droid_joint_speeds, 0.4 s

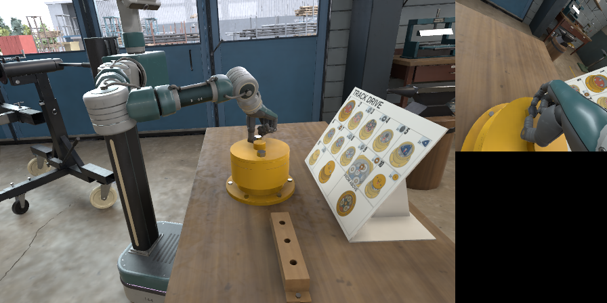R joints 83 59 -80 97 107 -63 -35, 543 -170 133, -1 0 -100, 37 93 -1, 11, tips 18 28 107, 18 65 108, 6 43 74, -10 40 66, -21 39 60. Torso joints 630. Base. Camera 687 -963 453, -27 87 -40, 96 27 -6

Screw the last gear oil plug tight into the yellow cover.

[-0.09, 0.10, 0.08, 0.23, -0.37, 0.17, 0.65, 1.00, 0.003, 0.045, -0.026, 0.009, -0.047, -0.030, 0.000, 0.000, -0.008, 0.000, 0.000, -0.007, 0.000, 0.000, -0.006, 0.002, 0.000, 0.000, 0.000]
